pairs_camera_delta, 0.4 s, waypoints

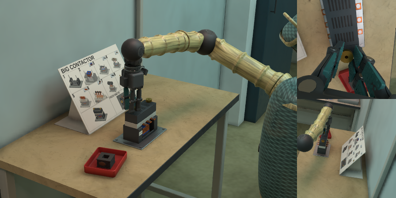R -63 26 1868, -2 91 40, 57 34 -75, 22. Camera 937, 1 -92 -40

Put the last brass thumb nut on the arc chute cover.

position x=+0 y=+10 z=+4 rotation rx=-0.4 ry=+20.0 rz=+8.7 grip=-11
